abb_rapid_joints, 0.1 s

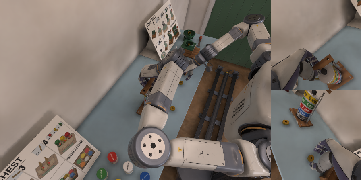R joints 93 77 -108 140 -127 51 -134, 404 -211 902, 0 1 -100, 87 50 1, 39, tips 15 20 124, 21 74 125, 4 75 125, -13 75 122, -27 77 109. L joints 106 31 -88 115 69 -87 79, 515 45 1073, 2 1 -100, -100 8 -2, 18, tips 15 -29 124, 21 -63 126, 4 -63 126, -13 -62 122, -28 -57 109. Torso joints 655. Base. Camera 311 505 1657, 33 -52 -79, -87 -50 -3
T_ROB_R: MoveAbsJ [93.1,76.9,-107.7,140.2,-126.9,50.9,-134.4], vmax, fine, tool0;
T_ROB_R: g_MoveTo 39.3;
T_ROB_R: Set_thumb [15.3,20.0,124.3];
T_ROB_R: Set_index [21.0,73.9,125.2];
T_ROB_R: Set_middle [4.3,74.6,124.9];
T_ROB_R: Set_ring [-12.6,74.9,121.5];
T_ROB_R: Set_little [-27.4,77.1,109.1];
T_ROB_L: MoveAbsJ [105.8,30.9,-87.5,114.7,69.3,-87.3,79.4], vmax, fine, tool0;
T_ROB_L: g_MoveTo 18.1;
T_ROB_L: Set_thumb [14.8,-29.5,124.1];
T_ROB_L: Set_index [20.9,-62.6,126.1];
T_ROB_L: Set_middle [4.0,-62.5,125.6];
T_ROB_L: Set_ring [-12.8,-62.1,121.7];
T_ROB_L: Set_little [-27.7,-56.6,109.4];
Set_torso [655.2];
Set_base [0.0,0.0,0.0];

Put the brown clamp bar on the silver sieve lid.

T_ROB_R: MoveAbsJ [93.1,76.8,-107.7,140.2,-126.9,50.9,-134.3], vmax, fine, tool0;
T_ROB_R: g_MoveTo 39.7;
T_ROB_R: Set_thumb [15.3,19.7,124.3];
T_ROB_R: Set_index [21.0,74.1,125.2];
T_ROB_R: Set_middle [4.3,73.8,124.6];
T_ROB_R: Set_ring [-12.6,74.8,121.5];
T_ROB_R: Set_little [-27.6,77.9,109.1];
T_ROB_L: MoveAbsJ [106.1,30.4,-87.0,116.4,70.1,-89.1,82.2], vmax, fine, tool0;
T_ROB_L: g_MoveTo 3.4;
T_ROB_L: Set_thumb [15.5,-57.5,113.2];
T_ROB_L: Set_index [20.1,-43.9,119.0];
T_ROB_L: Set_middle [3.9,-54.4,122.3];
T_ROB_L: Set_ring [-12.3,-59.1,120.8];
T_ROB_L: Set_little [-27.6,-56.6,109.4];
Set_base [0.0,-0.1,0.0];
